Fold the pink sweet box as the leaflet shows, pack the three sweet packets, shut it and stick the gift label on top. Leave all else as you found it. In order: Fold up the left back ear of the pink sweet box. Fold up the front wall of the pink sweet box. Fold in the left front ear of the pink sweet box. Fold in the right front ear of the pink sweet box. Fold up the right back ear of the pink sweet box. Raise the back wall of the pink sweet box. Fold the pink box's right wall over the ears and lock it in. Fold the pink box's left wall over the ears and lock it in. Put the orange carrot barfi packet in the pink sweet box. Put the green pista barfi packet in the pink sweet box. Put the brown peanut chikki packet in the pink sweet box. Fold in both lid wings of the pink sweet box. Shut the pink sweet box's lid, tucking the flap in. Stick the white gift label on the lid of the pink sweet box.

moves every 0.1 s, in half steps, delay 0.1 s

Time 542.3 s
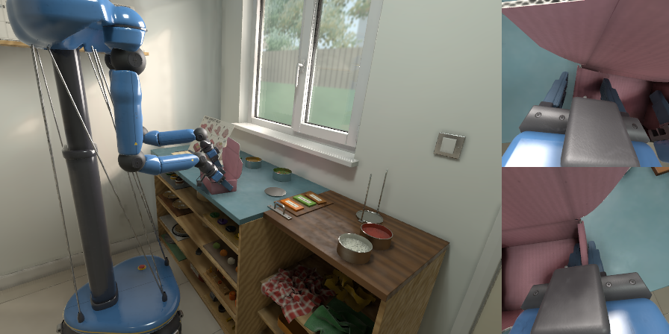C520 R478642571565572527544494410014e386585499 L458633617543588520542500409063e354583598

L497528507509500482476
L494532509512500479500
L492528512514502479461
L493522514517502482500
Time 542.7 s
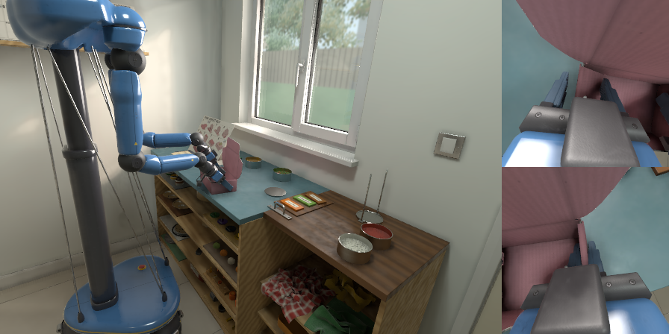C520 R478642571565572527544494410014e386585499 L458637618552582524542500409055e348584598

L494516511518500486460
L494510511515500493500
L494512511514500497500
L496512509515498501500
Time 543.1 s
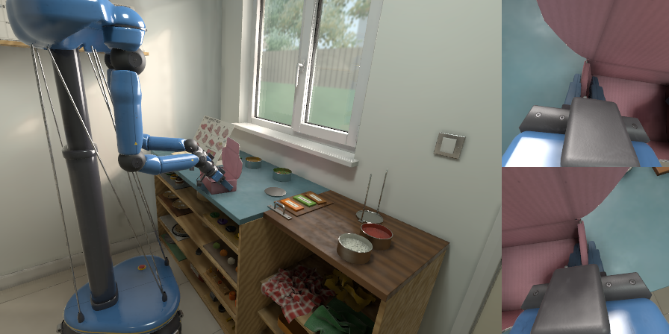C520 R478642571564572527544494410014e386585499 L457639619562572531541503409017e342585597

hold
L497510505507500503500
hold
hold
L496516503505500503507
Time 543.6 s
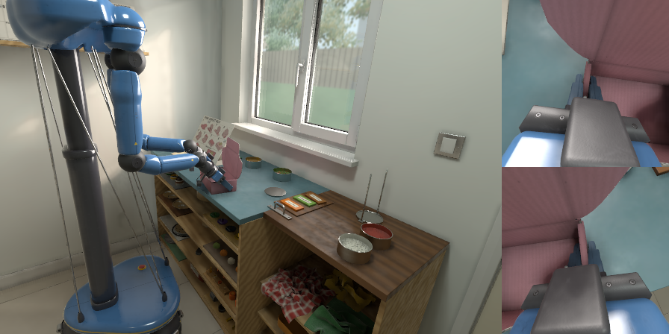C520 R478642571565572527544494410014e386585499 L457638620562571534542506409013e341585597

L496522503
L496528503
L496534503
L496530503502500502507
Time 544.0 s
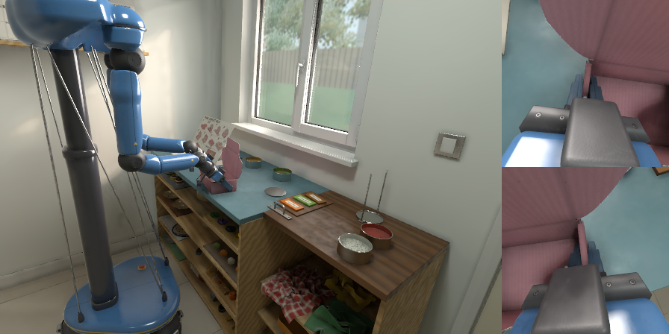C520 R478642571565572527544494410014e387585499 L457639620563570535542508409015e342585597

hold
hold
L496522503501500504500
hold
